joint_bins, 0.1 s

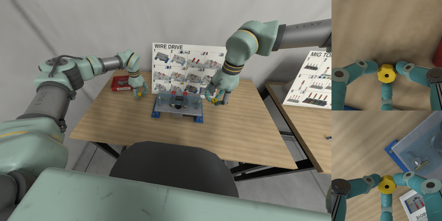R joints 121 33 -121 109 -93 84 -158, 463 -162 173, 0 0 -100, 94 34 0, 21, tips 0 -18 145, 17 9 145, -15 8 145. L joints 87 33 -101 70 -116 92 65, 602 255 18, 0 1 -100, 57 82 0, 33, tips 0 24 146, 21 -12 146, -22 -12 146. Torso joints 315. Base. Camera 100 10 541, 60 8 -80, 14 -99 0

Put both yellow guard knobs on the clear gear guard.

125 119 131 121 130 128 135 11 128 128 128 128 128 128 128 128 128 128 128 128 128 128 128 128 28 128 125 128 126 129 128 130 129 128 128 128 128 128
